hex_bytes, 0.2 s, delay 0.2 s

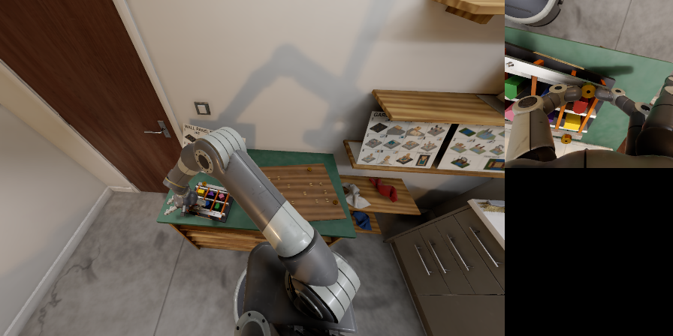R -333 871 387, -6 100 0, -100 -6 -7, 20, tips 0 -23 157, 30 126 156, 0 20 159, -30 126 155. Base. Camera 1792, 0 79 61, 100 0 0

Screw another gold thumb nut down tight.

7FC8018018057B6D66F70800800800800800800800800800800800800800800800
